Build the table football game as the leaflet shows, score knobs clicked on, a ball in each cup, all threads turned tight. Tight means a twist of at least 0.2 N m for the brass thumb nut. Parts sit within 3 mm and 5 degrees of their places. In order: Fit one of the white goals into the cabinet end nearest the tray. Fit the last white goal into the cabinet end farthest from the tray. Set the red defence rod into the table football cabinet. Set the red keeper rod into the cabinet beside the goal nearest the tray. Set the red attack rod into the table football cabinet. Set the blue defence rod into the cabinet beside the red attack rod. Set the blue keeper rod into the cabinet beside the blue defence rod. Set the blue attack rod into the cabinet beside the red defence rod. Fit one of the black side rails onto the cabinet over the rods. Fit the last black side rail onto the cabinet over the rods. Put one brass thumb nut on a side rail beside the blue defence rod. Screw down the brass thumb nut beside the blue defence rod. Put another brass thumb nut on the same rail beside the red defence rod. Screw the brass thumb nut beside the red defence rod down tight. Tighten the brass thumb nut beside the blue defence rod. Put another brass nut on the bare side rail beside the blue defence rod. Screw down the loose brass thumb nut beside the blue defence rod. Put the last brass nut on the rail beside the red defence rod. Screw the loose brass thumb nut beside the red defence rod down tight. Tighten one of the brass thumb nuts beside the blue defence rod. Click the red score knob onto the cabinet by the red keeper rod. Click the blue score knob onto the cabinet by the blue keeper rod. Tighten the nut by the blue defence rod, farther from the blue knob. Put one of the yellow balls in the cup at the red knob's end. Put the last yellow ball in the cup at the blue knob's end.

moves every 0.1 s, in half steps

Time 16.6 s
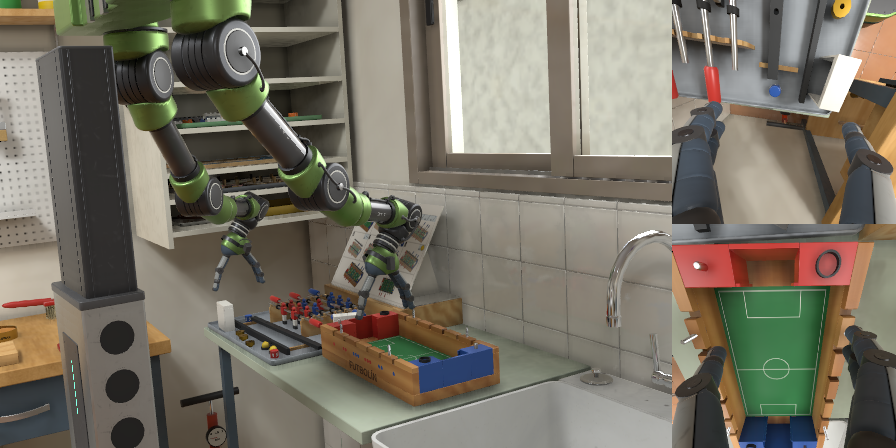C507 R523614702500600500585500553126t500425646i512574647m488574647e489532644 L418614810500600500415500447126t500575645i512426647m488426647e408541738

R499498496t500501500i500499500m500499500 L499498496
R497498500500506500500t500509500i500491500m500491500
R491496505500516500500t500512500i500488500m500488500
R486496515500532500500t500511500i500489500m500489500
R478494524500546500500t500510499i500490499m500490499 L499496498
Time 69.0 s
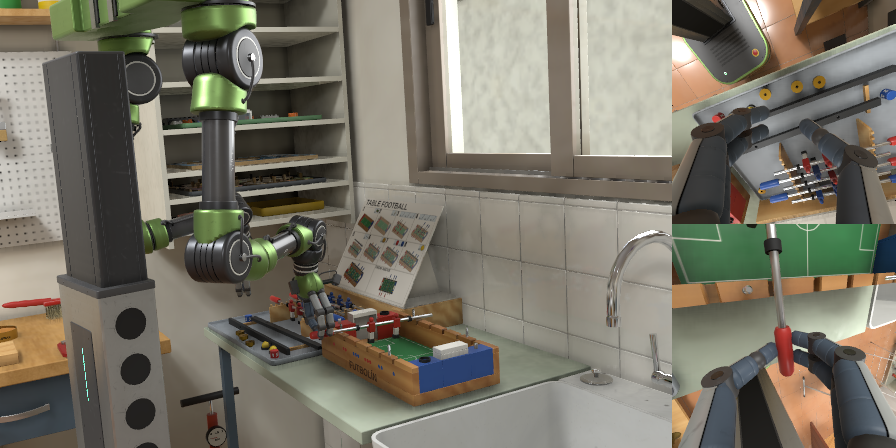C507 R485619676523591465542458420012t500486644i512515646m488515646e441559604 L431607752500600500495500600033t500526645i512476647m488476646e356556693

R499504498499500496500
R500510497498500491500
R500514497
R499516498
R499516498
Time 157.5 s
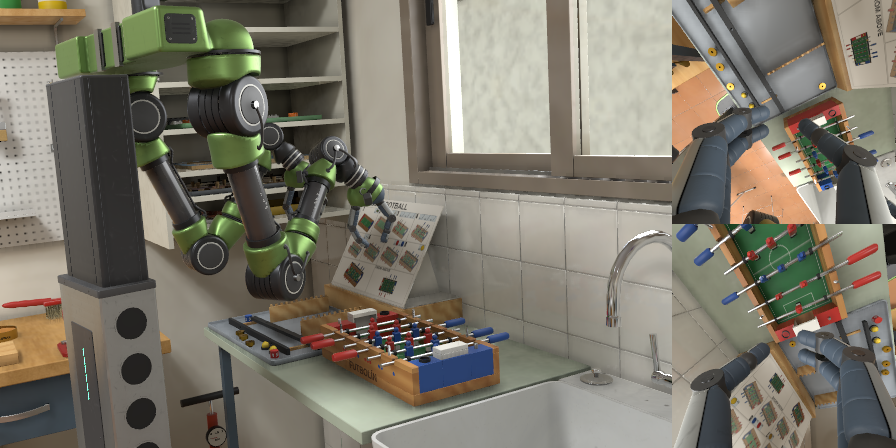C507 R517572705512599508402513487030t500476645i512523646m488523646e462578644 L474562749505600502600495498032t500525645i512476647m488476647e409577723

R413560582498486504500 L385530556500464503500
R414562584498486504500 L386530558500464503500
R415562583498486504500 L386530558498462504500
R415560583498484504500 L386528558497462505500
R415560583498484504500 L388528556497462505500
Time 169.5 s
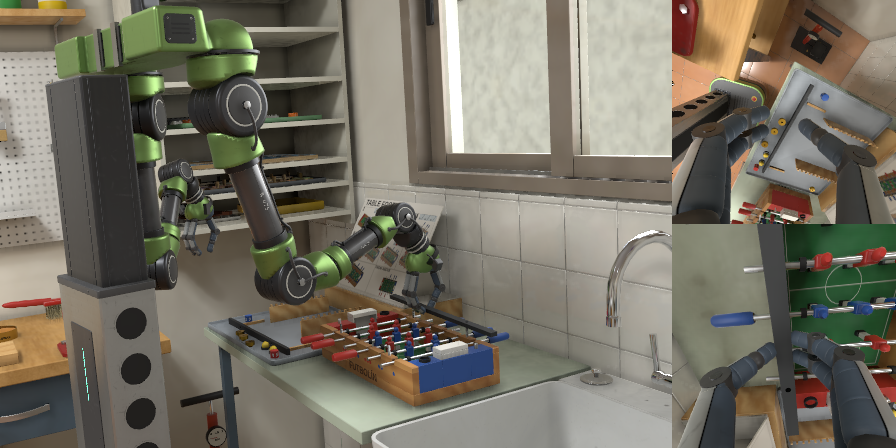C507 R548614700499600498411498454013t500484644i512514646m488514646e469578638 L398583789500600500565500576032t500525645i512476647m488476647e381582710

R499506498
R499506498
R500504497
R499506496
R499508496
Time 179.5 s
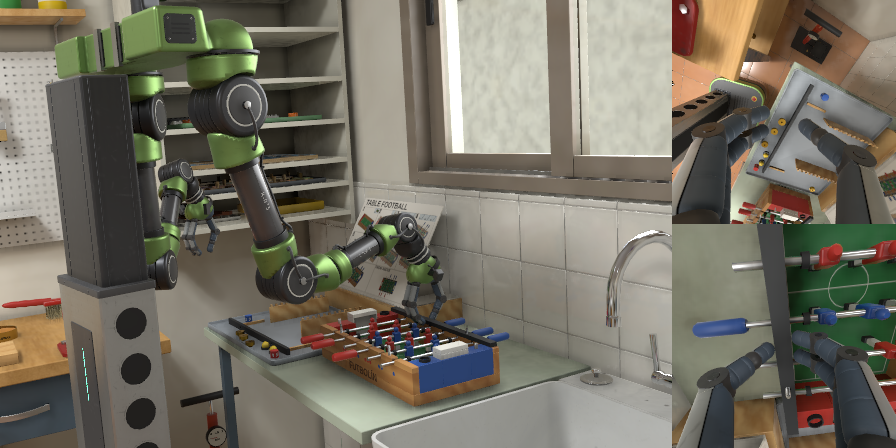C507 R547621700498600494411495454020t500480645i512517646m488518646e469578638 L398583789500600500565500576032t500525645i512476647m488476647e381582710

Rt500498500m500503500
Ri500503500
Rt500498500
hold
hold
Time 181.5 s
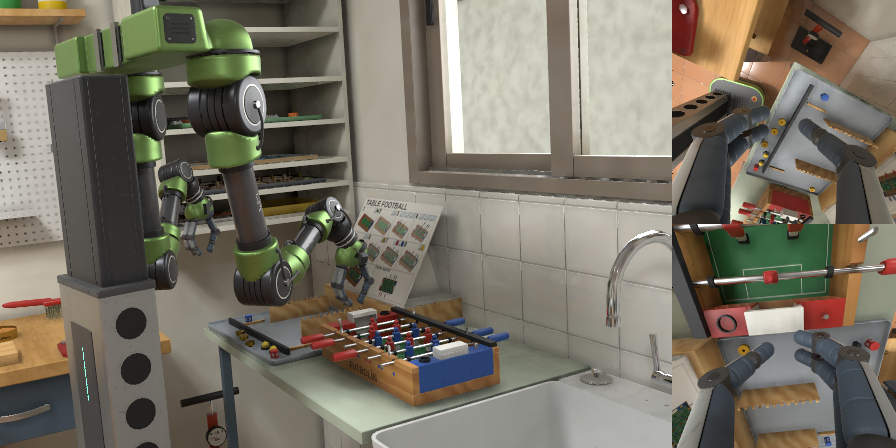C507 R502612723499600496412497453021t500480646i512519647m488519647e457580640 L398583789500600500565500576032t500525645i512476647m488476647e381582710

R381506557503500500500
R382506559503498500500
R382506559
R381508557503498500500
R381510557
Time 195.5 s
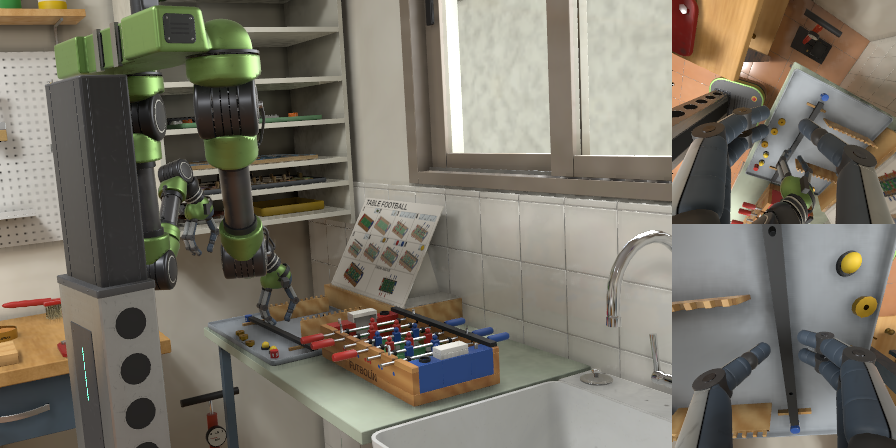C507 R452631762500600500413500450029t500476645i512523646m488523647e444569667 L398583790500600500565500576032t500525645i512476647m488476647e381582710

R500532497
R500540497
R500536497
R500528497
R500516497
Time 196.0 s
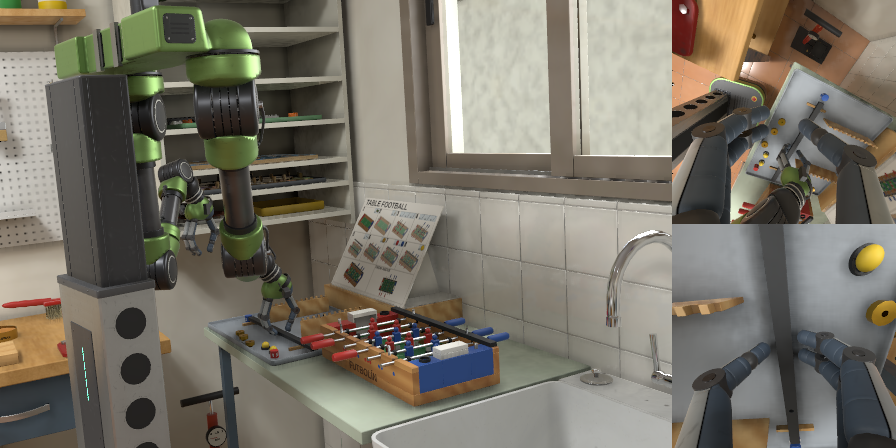C507 R452639762500600500414500450029t500476645i512523646m488523647e444569668 L398583790500600500565500576032t500525645i512476647m488476647e381582710

hold
hold
Rt500504500i500496500m500496500
Rt500508500i500493500m500492500
Rt500504499i500497499m500496499
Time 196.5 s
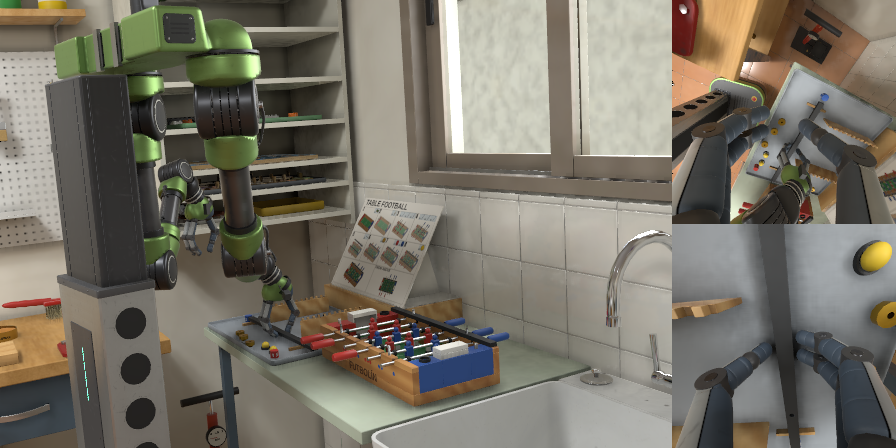C507 R452640762500600500414500450023t500480645i512520646m488520647e444569668 L398583789500600500565500576032t500525645i512476647m488476647e381582710

Rt500502500i500498500m500497500
Rt500504500i500496500m500495500
Ri500497501
Rt500504500i500496500
Rt500502499i500499500
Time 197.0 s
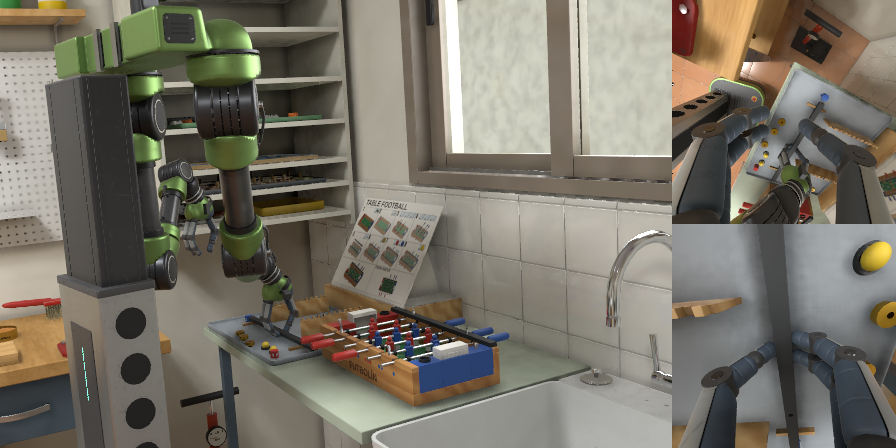C507 R452640762500600500414500450015t500483646i512516647m488516647e444569668 L398583790500600500565500576032t500525645i512476647m488476647e381582710

Rt500508497i500495498m500493497
Rt500513494i500491496m500489495
Rt500515494i500489496m500488495
Rm500488495
hold
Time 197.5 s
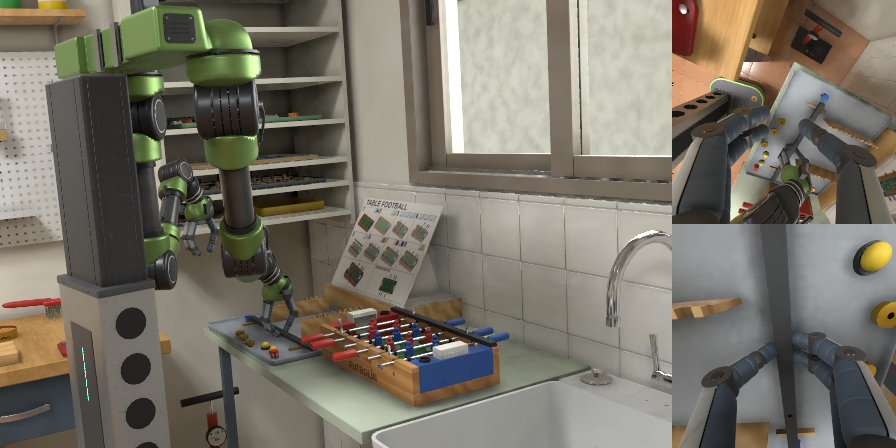C507 R452640762500600500414500450013t500485645i512515646m488515647e444569668 L398583790500600500565500576032t500525645i512476647m488476647e381582710

hold
hold
hold
hold
hold
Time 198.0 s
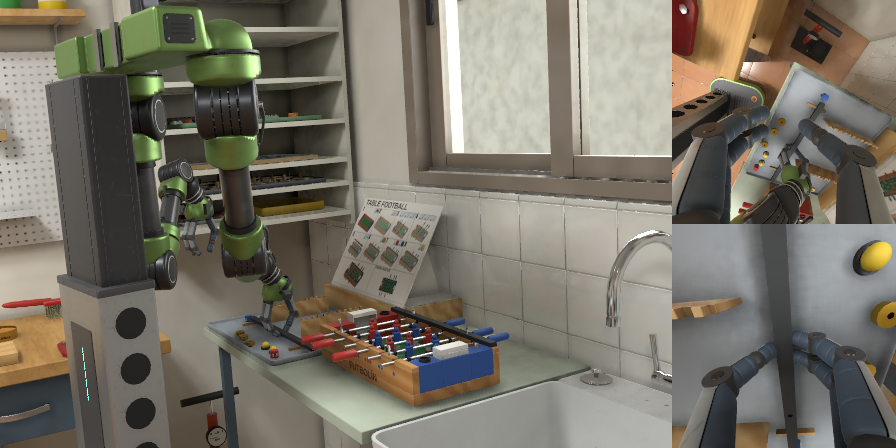C507 R452640762500600500414500450012t500485645i512515646m488515647e444569668 L398583790500600500565500576032t500525645i512476647m488476647e381582710

hold
hold
R500484497
R500466497
R502438493
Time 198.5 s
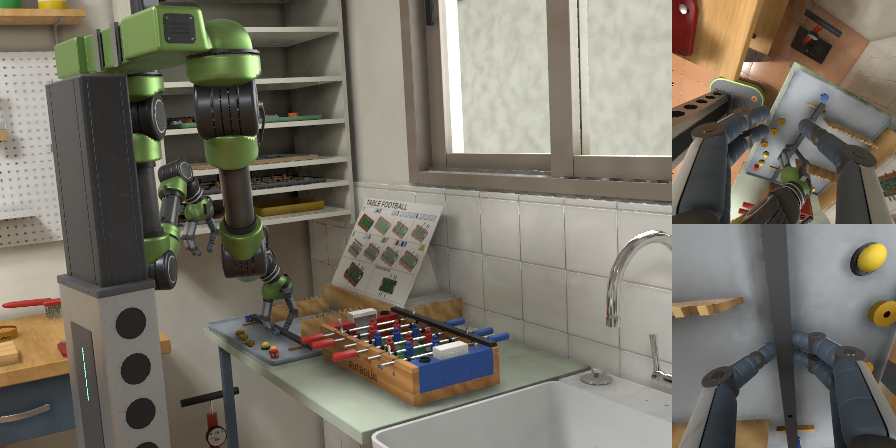C507 R452638762500600500414500450012t500485645i512515646m488515647e444569667 L398583790500600500565500576032t500525645i512476647m488476647e381582710

R505416485
R515400469
R525394452
R537400432
R548412417
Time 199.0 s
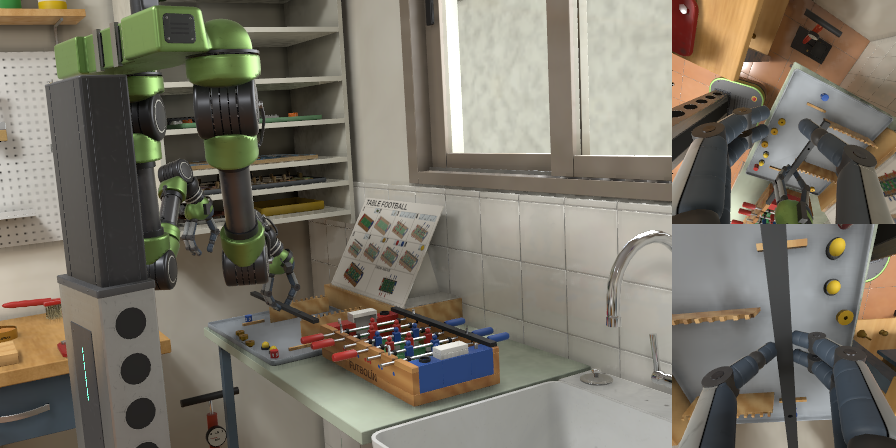C507 R456618755500600500414500450012t500485645i512515646m488515647e446573660 L397583790500600500565500576032t500525645i512476647m488476647e381582710

R554430404
R558446395500502500500
R561460390
R564472387
R566482386497502500500
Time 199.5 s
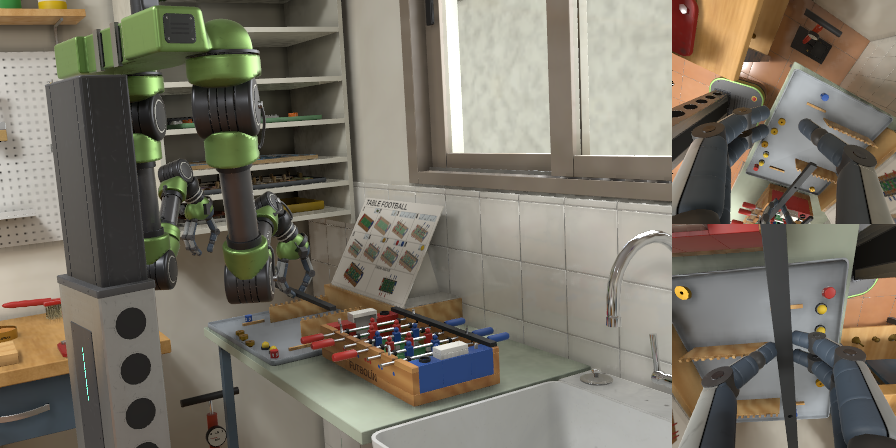C507 R468606733500600501413500450012t500485645i512515646m488515647e450579642 L398583789500600500565500576032t500525645i512476647m488476647e381582710

R564488385
R564494385
R564496385
R564498385500502500500
R564500385
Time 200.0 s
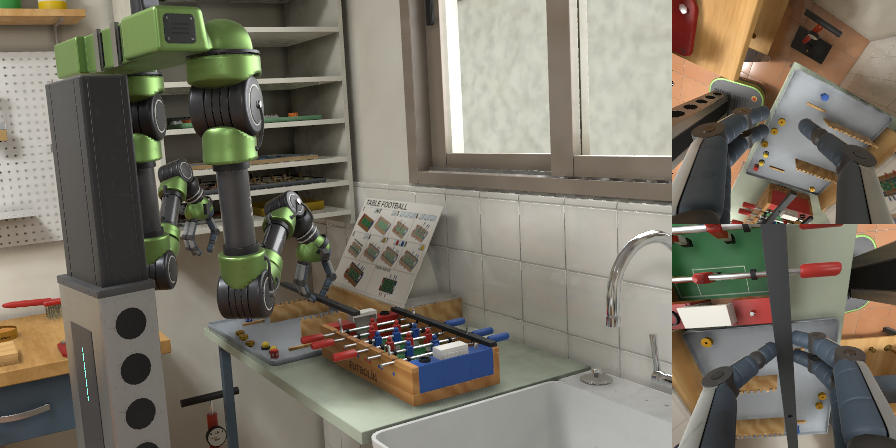C507 R483605709499600500413500451012t500485645i512515646m488515647e450582622 L398583789500600500565500576032t500525645i512476647m488476647e381582710

R564500385
R564502385499502498500
R563504386
R563506386
R563510386499502498500
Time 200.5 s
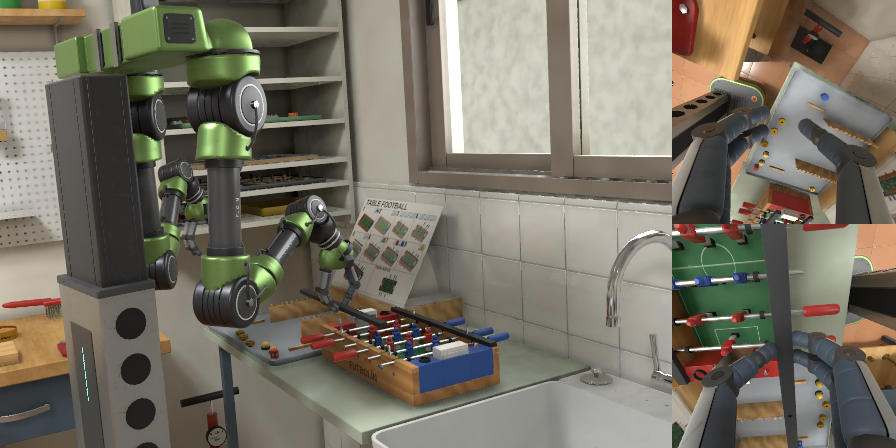C507 R497606684499600500412499452012t500485645i512515646m488515647e441581606 L398583789500600500565500576032t500525645i512476647m488476647e381582710

R561516390
R553524402
R542530420
R527532448
R514530473
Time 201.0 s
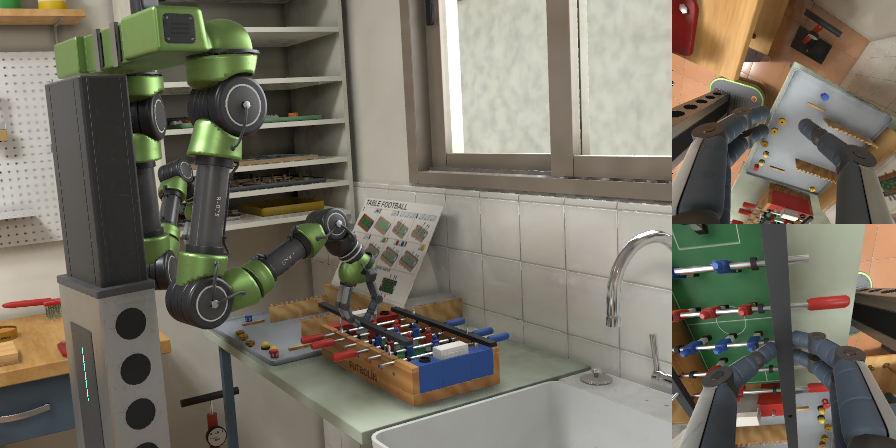C507 R508611665500600500412500453012t500485645i512515646m488515647e429579603 L398583789500600500565500576032t500525645i512476647m488476647e381582710

R505522490
hold
Rt500513495i500489496
R499498498502502499500
R499498498
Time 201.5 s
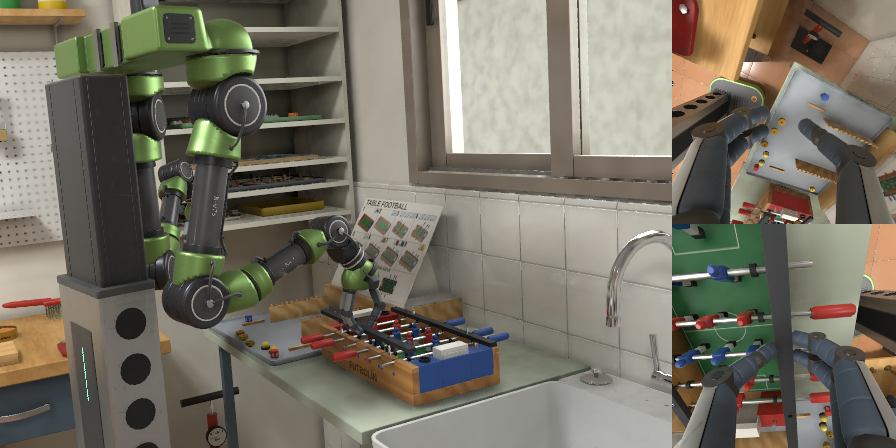C507 R509614664500600500412500453012t500485645i512515646m488515647e428578603 L398583789500600500565500576032t500525645i512476647m488476647e381582710

hold
R499500498500500500500
hold
hold
hold
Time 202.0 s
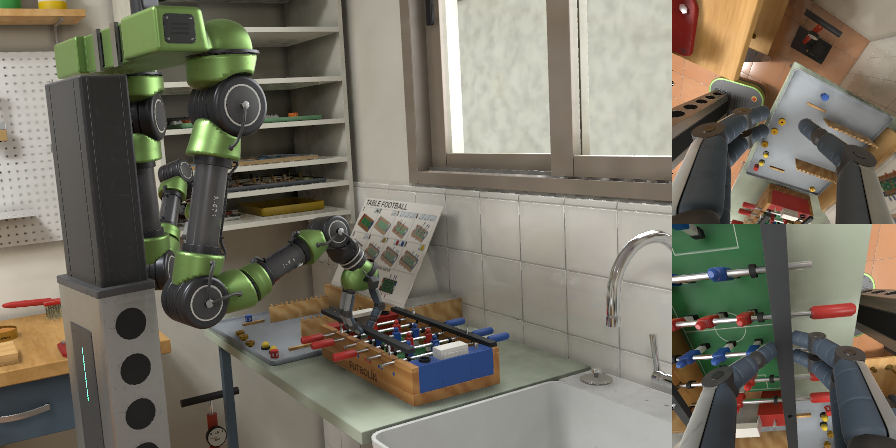C507 R509614664500600500411500454012t500485645i512515646m488515647e428578603 L398583789500600500565500576032t500525645i512476647m488476647e381582710

hold
hold
hold
hold
hold
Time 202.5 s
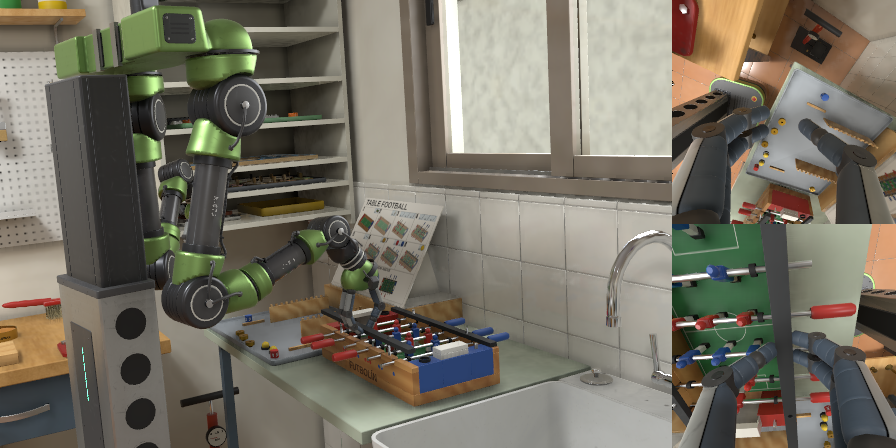C507 R509614664500600500411500454012t500485645i512515646m488515647e428578603 L398583789500600500565500576032t500525645i512476647m488476647e381582710

hold
hold
hold
hold
hold
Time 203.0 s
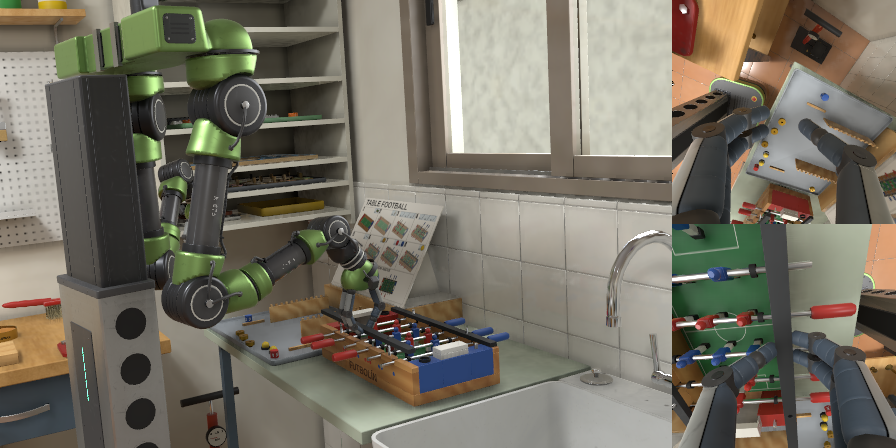C507 R509614664500600500411500454012t500485645i512515646m488515647e428578603 L398583789500600500565500576032t500525645i512476647m488476647e381582710

R497502500498498504500
R497506500495496507500
R499506498495498507500
R499506498
R499506498498500501500
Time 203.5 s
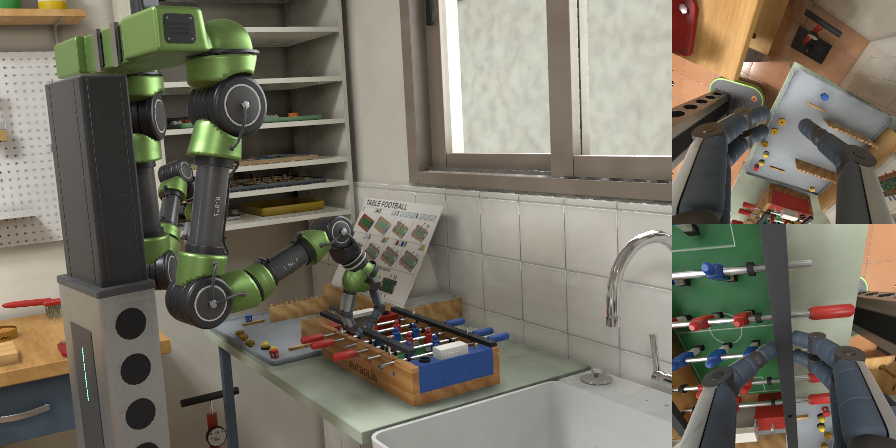C507 R509615664497600498412496452012t500485645i512515646m488515647e430579604 L398583789500600500565500576032t500525645i512476647m488476647e381582710

R499508498
R499508498
R499510498
R499512498
R499512498
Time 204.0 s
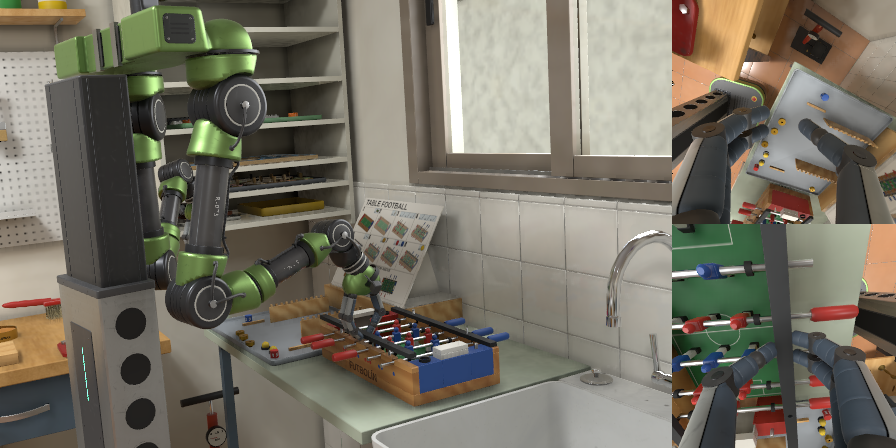C507 R508617664497600497412496452012t500485645i512515646m488515647e430579604 L398583789500600500565500576032t500525645i512476647m488476647e381582710

R499512498
R499512498
R499514498
R500512497
R500510497
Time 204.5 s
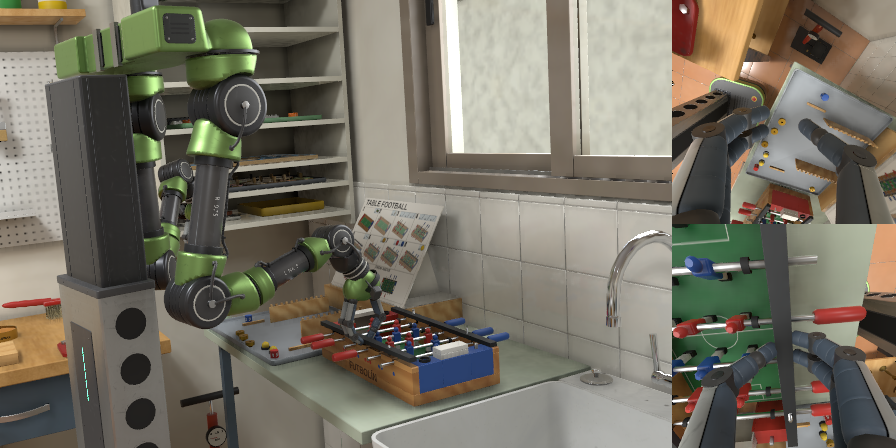C507 R509620664497600497412496452012t500485645i512515646m488515647e429579603 L398583789500600500565500576032t500525645i512476647m488476647e381582710

R499506498i500488495
R499504498
hold
hold
hold
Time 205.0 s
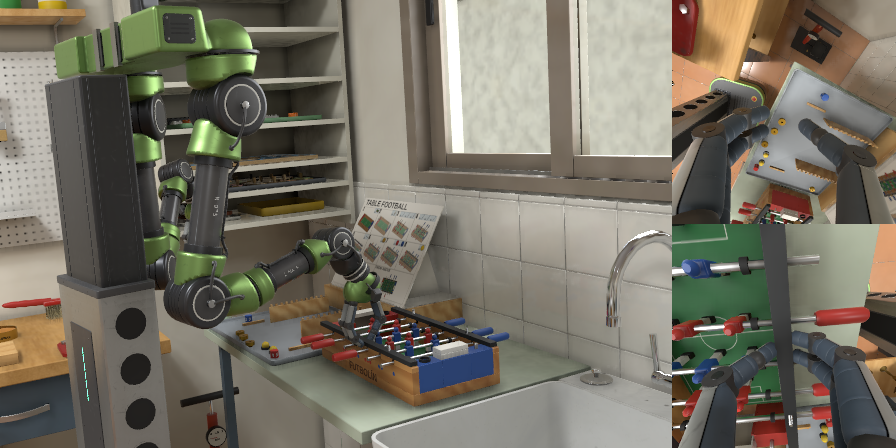C507 R509621664497600497412496452012t500485645i512515646m488515646e429579603 L398583789500600500565500576032t500525645i512476647m488476647e381582710

Rt500507498i500494498m500493498
Rt500501500i500499500m500499500
Rt500499500i500501500m500501500
Rt500498500i500503500m500503500
Rt500496500i500504500m500504500
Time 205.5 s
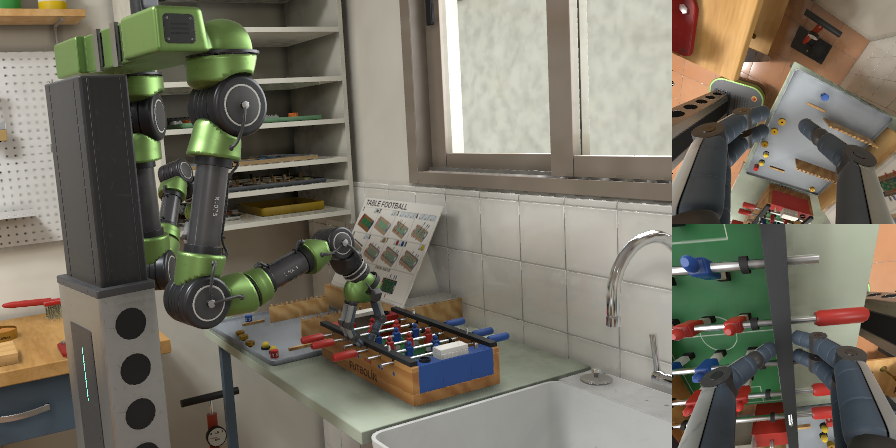C507 R509621664497600497412496452016t500483645i512517646m488517647e429579603 L398583789500600500565500576032t500525645i512476647m488476647e381582710

Rt500496500i500504500m500504500
Ri500502500m500504500
Rt500498500i500502500
Rt500498500
hold
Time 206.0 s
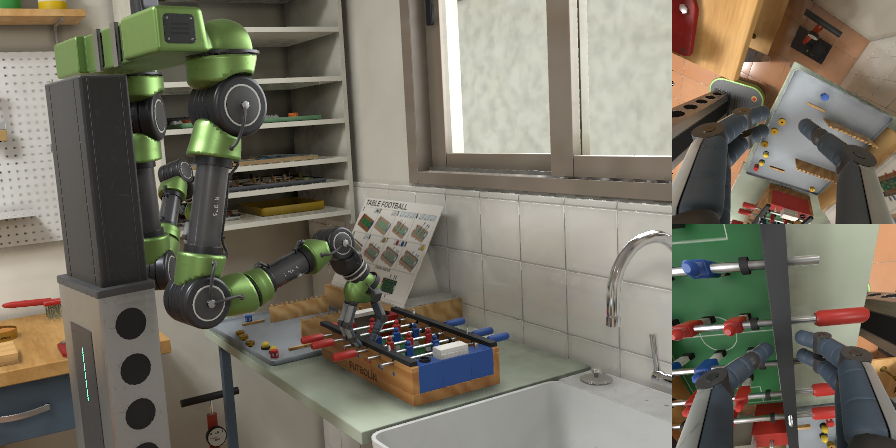C507 R509621664497600497412496452025t500479645i512521646m488521647e429579603 L398583789500600500565500576032t500525645i512476647m488476647e381582710

hold
hold
R499492498
R499478498
R500462506500502500500
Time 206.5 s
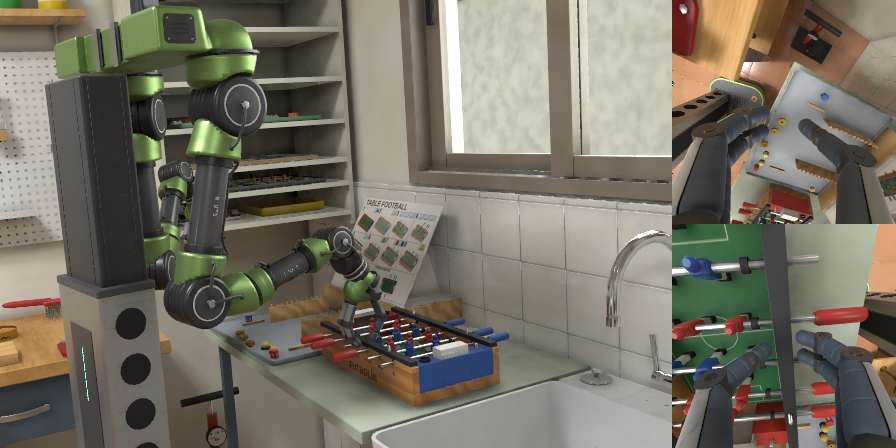C507 R509620664497600497412496452026t500478645i512521646m488522647e429579604 L398583789500600500565500576032t500525645i512476647m488476647e381582710

R501452520500506500500
R505452546500514500500t500497500i500503500m500502500
R511460577502522499500
R513470605502530499500
R515480622502534499500
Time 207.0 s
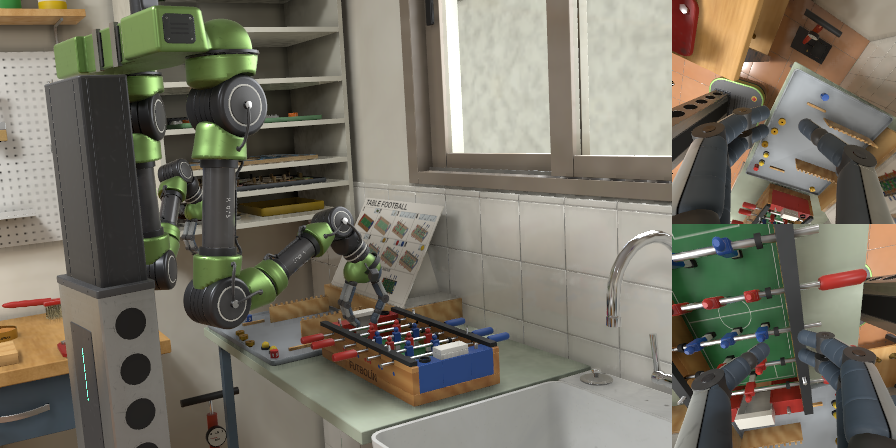C507 R510611676497600498407496463031t500475645i512524647m488523647e440581610 L398583789500600500565500576032t500525645i512476647m488476647e381582710

R514486627502536499500
R514490630502536499500
R514492630502536499500
R515496629502538499500
R515500629502538499500
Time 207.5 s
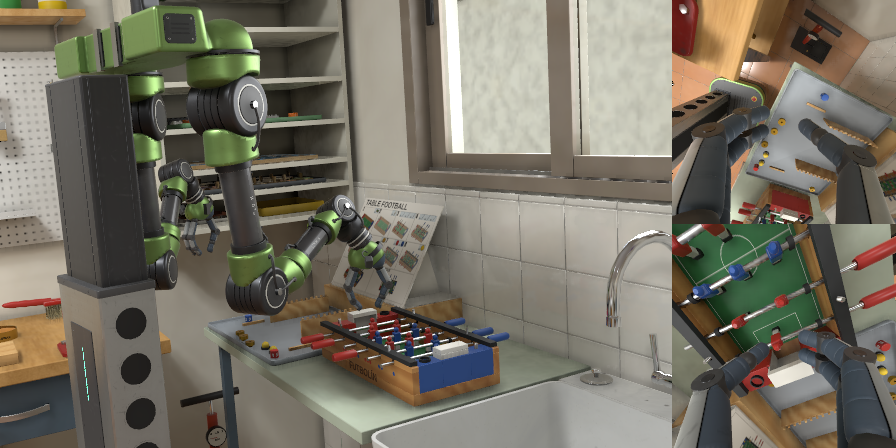C507 R513609704497600499401497489032t500475645i512524647m488523647e456581632 L398583789500600500565500576032t500525645i512476647m488476647e381582710

R515506629500536497500
R514514627502536496500
R514524625502536496500
R513540617503534497500
R514558609502530499500
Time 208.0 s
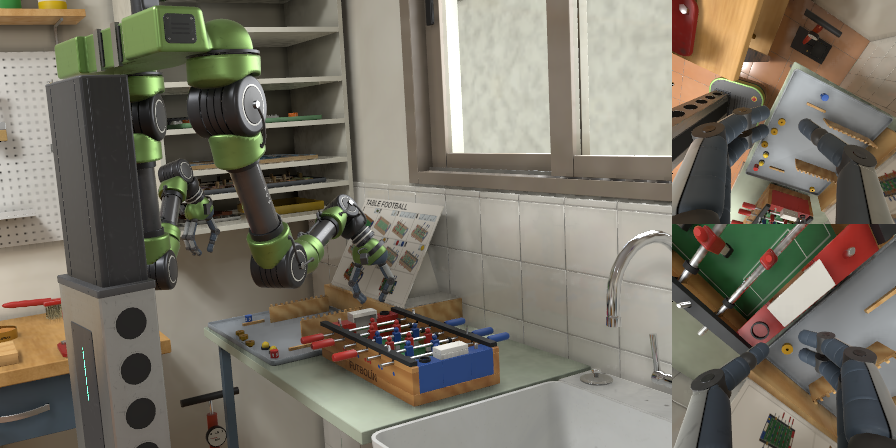C507 R517614732499600500401499516032t500475645i512524647m488523647e465573657 L398583790500600500565500576032t500525645i512476647m488476647e381582710

R510572589502526499500
R508580562502518499500
R503576534502512499500
R500560513
R498538501
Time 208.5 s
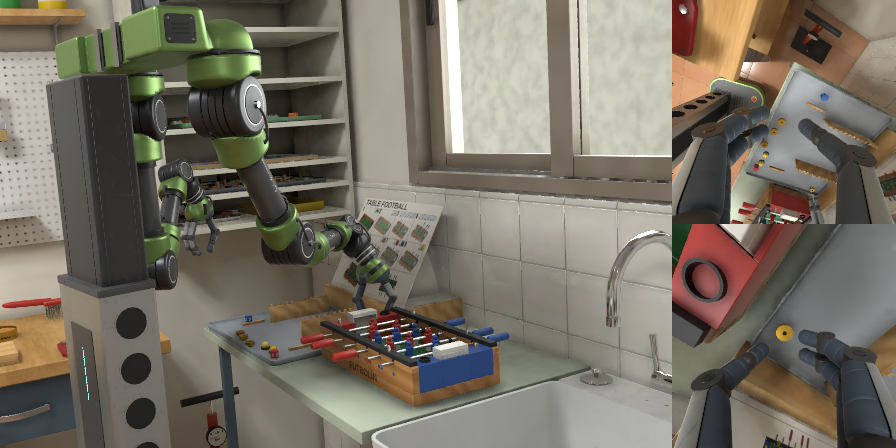C507 R518629746500600500404500530032t500475645i512524647m488523647e469564671 L398583790500600500565500576032t500525645i512476647m488476647e381582710

R499518498
hold
R500502497
hold
hold
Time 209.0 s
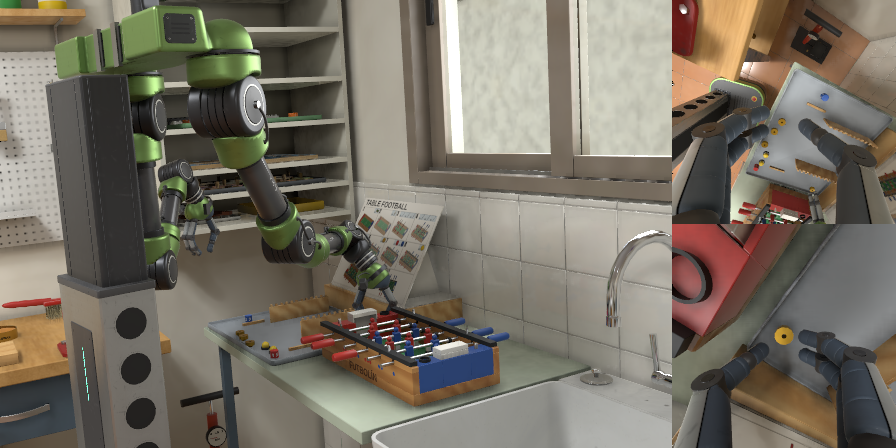C507 R518632746500600500405500530032t500475645i512524647m488523647e470564671 L397583790500600500565500576032t500525645i512476647m488476647e381582710

hold
hold
hold
hold
hold
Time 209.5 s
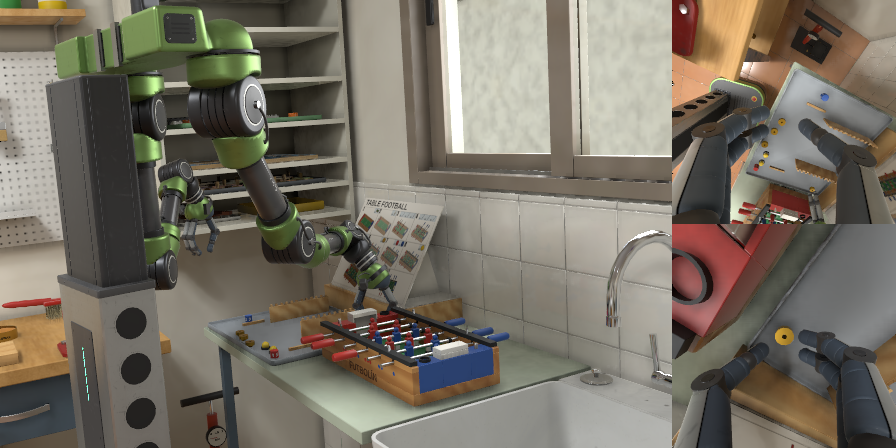C507 R518632746500600500405500530032t500475645i512524647m488523647e470564671 L398583789500600500565500576032t500525645i512476647m488476647e381582710

hold
hold
R499506496
R500516494
R500528494
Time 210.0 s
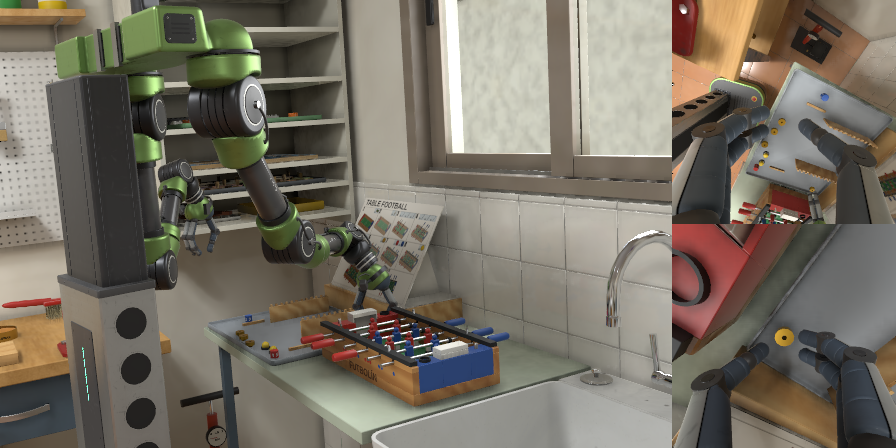C507 R518633746500600500405500530032t500475645i512524647m488523647e470564671 L398583790500600500565500576032t500525645i512476647m488476647e381582710

R502536496
R500534497
R500526497
hold
R500504497
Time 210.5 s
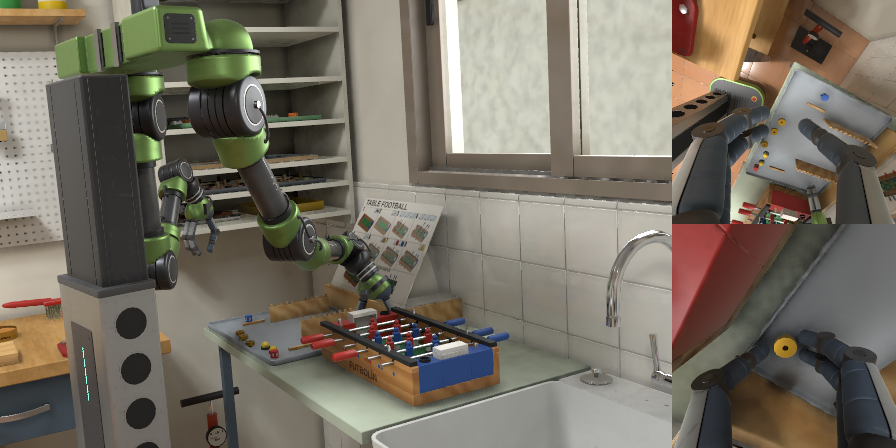C507 R519640745500600500405500530031t500475645i512524647m488523647e470563673 L398583790500600500565500576032t500525645i512476647m488476647e381582710

hold
Rt500503500i500496500m500495499
Rt500510500i500489500m500494499
Ri500490500m500494500
Rt500505500i500495500m500495500
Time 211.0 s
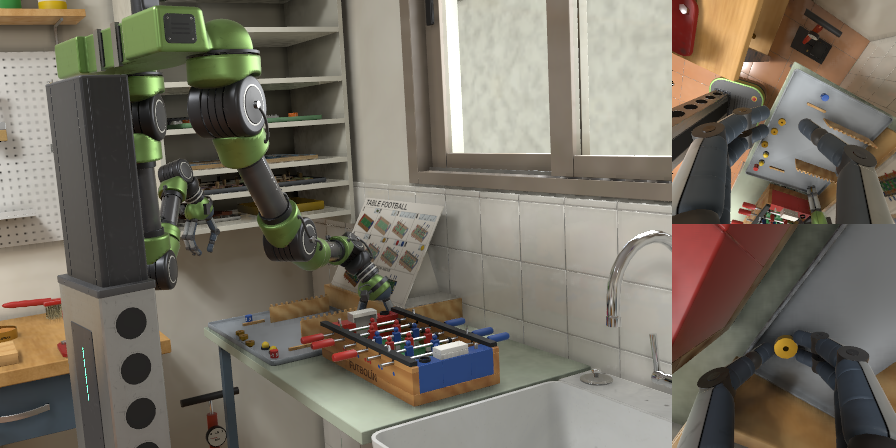C507 R519640745500600500405500530019t500482646i512517647m488519646e470563673 L398583789500600500565500576032t500525645i512476647m488476647e381582710

Rt500499500i500500499m500499500
Rt500504498i500496498m500498499
Rt500509497i500493498m500495498
hold
hold
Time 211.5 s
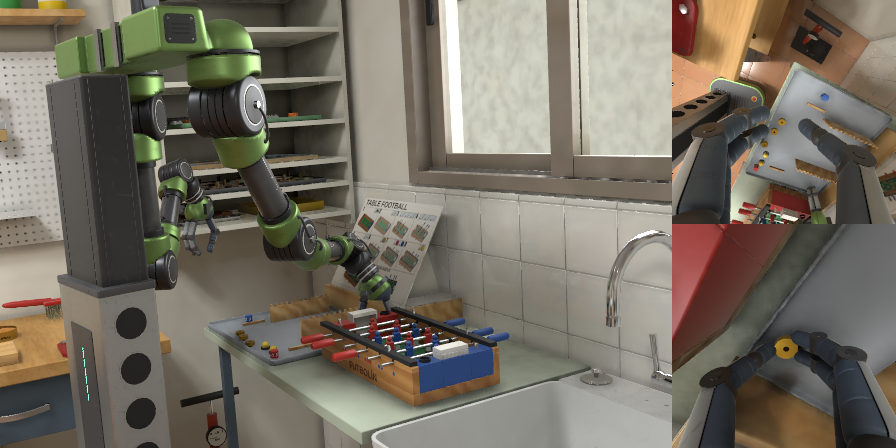C507 R519640745500600500405500530017t500483645i512517647m488518646e470563673 L398583790500600500565500576032t500525645i512476647m488476647e381582710

Ri500493498
hold
hold
hold
hold
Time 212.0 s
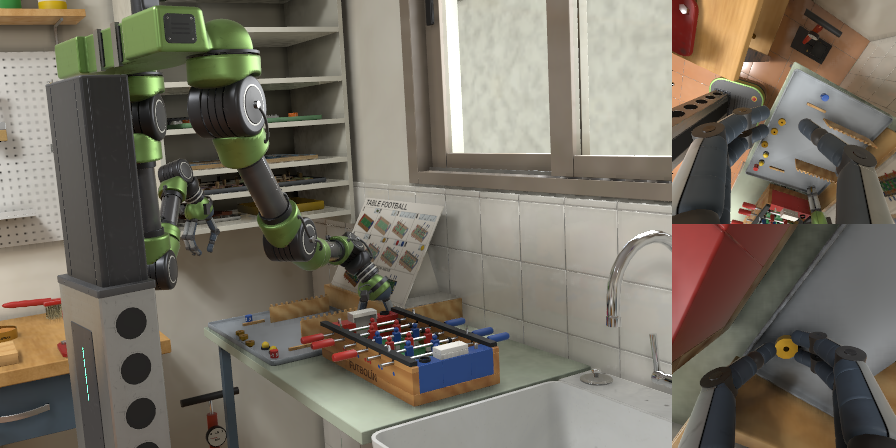C507 R519640745500600500405500530017t500483645i512517647m488518646e470563673 L398583790500600500565500576032t500525645i512476647m488476647e381582710

hold
hold
R500482497
R500464497
R503436492
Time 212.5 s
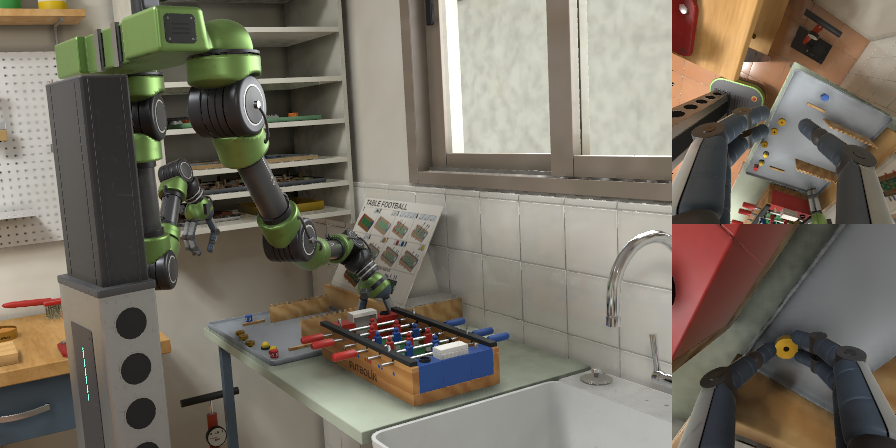C507 R519638746500600500405500530017t500483645i512517647m488518646e470563672 L398583790500600500565500576032t500525645i512476647m488476647e381582710

R508412482500498500500
R517396464
R527390448500496500500
R538398428498494501500t500508497i500492497m500493497
R549410413498492501500t500509497i500491497m500492497
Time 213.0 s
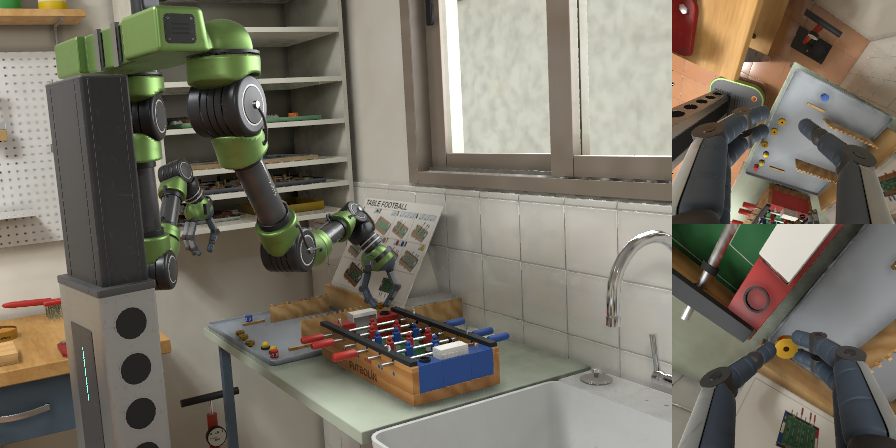C507 R523617738500600501404500527017t500483645i512517647m488518646e470568664 L397583789500600500565500576032t500525645i512476647m488476647e381582710

R559430400498490501500t500510496
R562448391500490500500
R564462385500490500500
R566472383500490500500t500509497
R567482382498490501500
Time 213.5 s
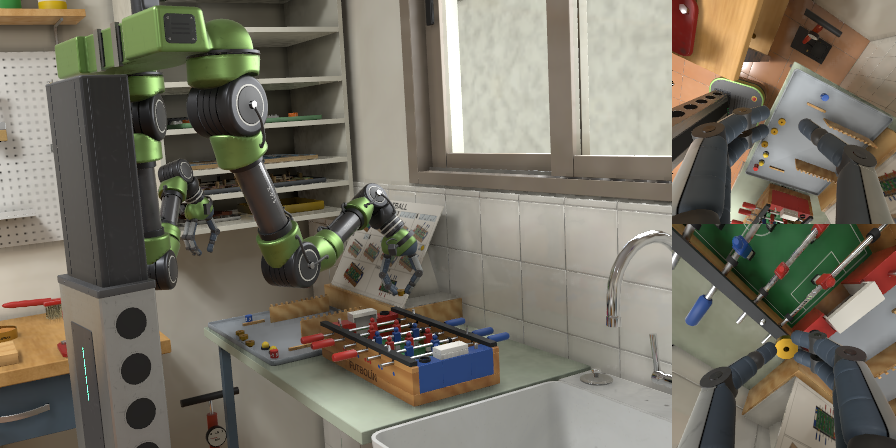C507 R537605715499600501402499520016t500484645i512516647m488517646e471574651 L398583789500600500565500576032t500525645i512476647m488476647e381582710

R567490382498490501500
R569496381500490500500t500506498i500494498m500495499
R569498381500490500500
R569500381500488500500
R567504382500488500500
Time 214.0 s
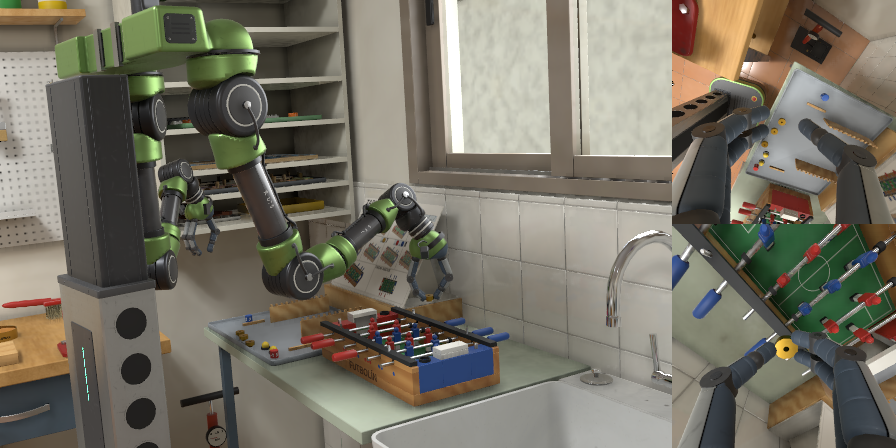C507 R552604690498600500401498512017t500483645i512516647m488518646e473577640 L398583789500600500565500576032t500525645i512476647m488476647e381582710

R567508382500490500500
R564512385500490500500
R558520395500492500500
R548528414500492500500
R531532444
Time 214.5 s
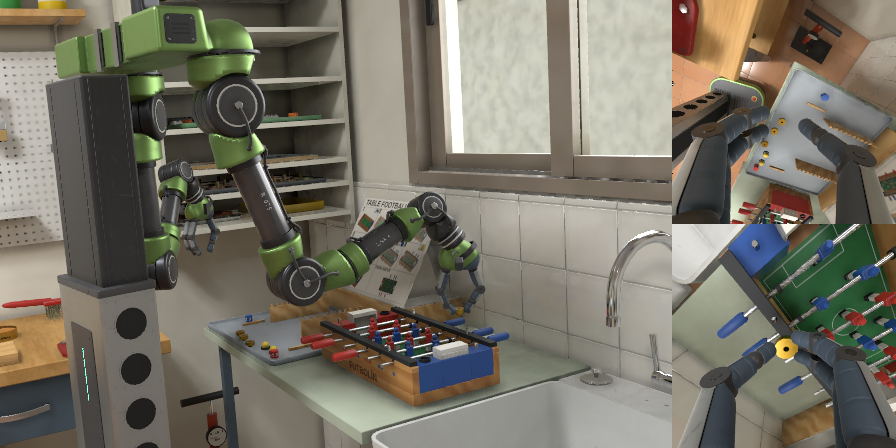C507 R565608667497600501400497505017t500483645i512516647m488518647e475578632 L398583789500600500565500576032t500525645i512476647m488476647e381582710

R515530469
R505520488
hold
hold
R497500500
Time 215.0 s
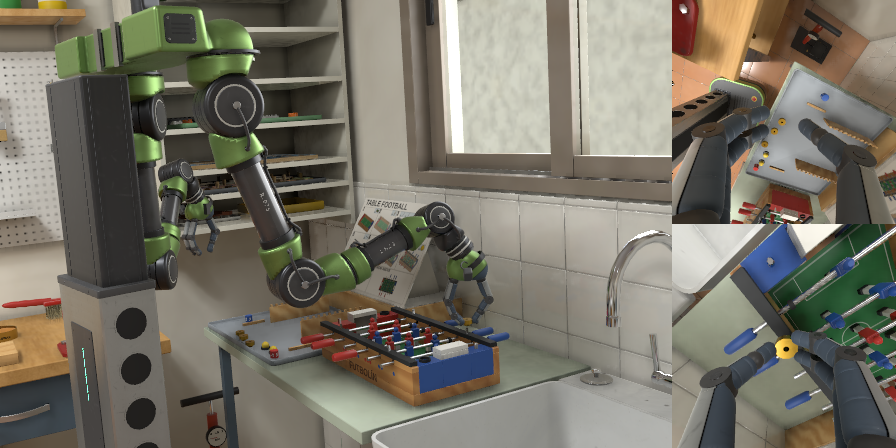C507 R568612663497600500400497504017t500483645i512516647m488518647e475578631 L398583789500600500565500576032t500525645i512476647m488476647e381582710

hold
hold
hold
hold
hold
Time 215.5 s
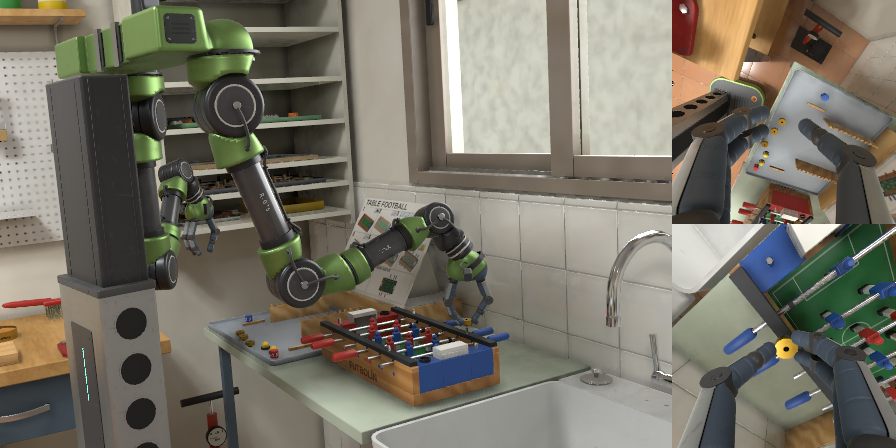C507 R568612663498600500400498504017t500483645i512516647m488518647e474578631 L398583789500600500565500576032t500525645i512476647m488476647e381582710

hold
R498498501
hold
hold
hold
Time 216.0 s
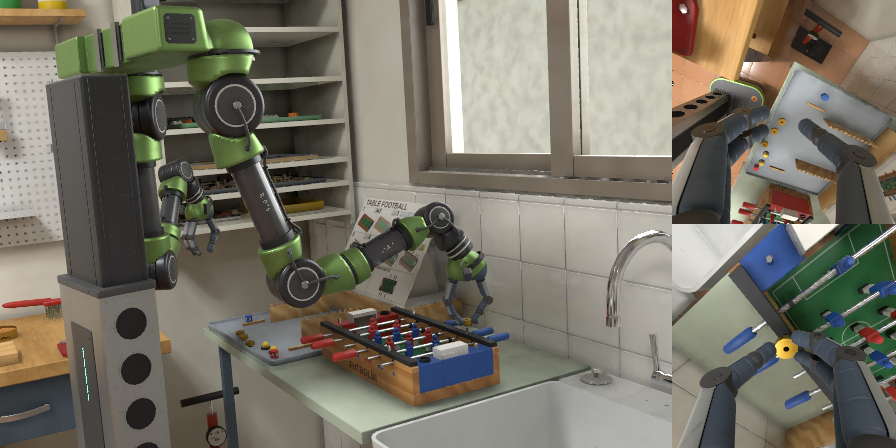C507 R568612664498600500400498504017t500483645i512516647m488518647e475578631 L398583789500600500565500576032t500525645i512476647m488476647e381582710

hold
hold
hold
hold
R499500498
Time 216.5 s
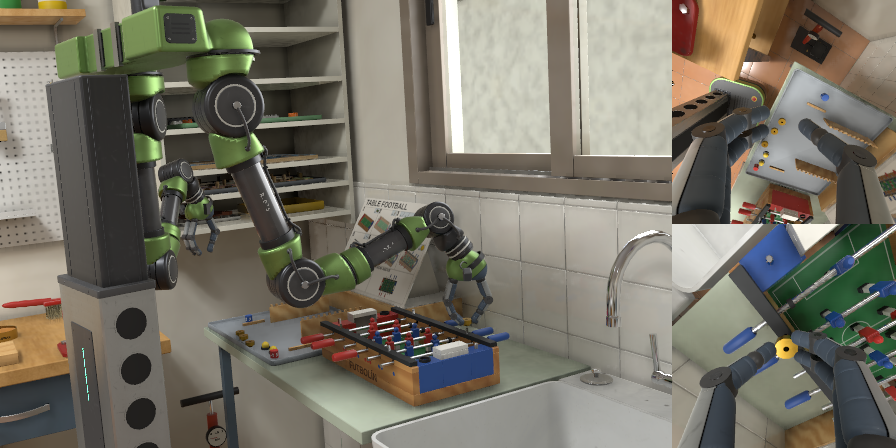C507 R568612664498600500400498504017t500483645i512516647m488518647e475578631 L398583789500600500565500576032t500525645i512476647m488476647e381582710

R499502498501500502500
R499504498
R499506498t500506498m500494497
R499506498
R499506498
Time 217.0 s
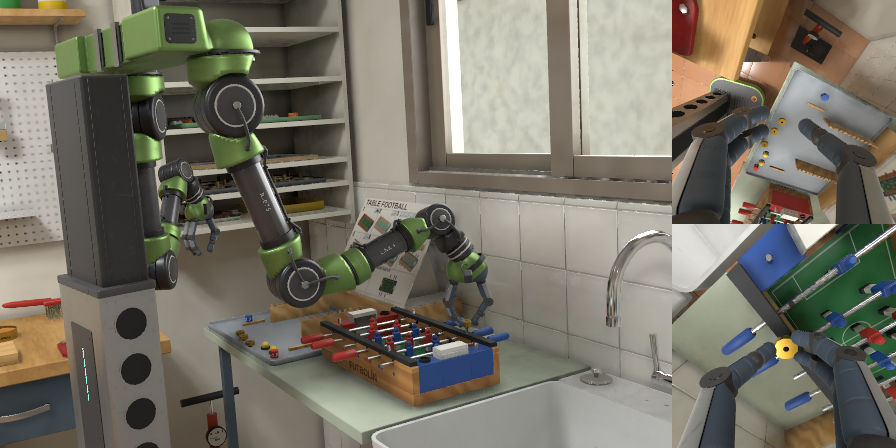C507 R568614664497600501400497504017t500483645i512516647m488517646e475578631 L398583789500600500565500576032t500525645i512476647m488476647e381582710

R499506498
R499508498
R499510498
R499510498
R497508500
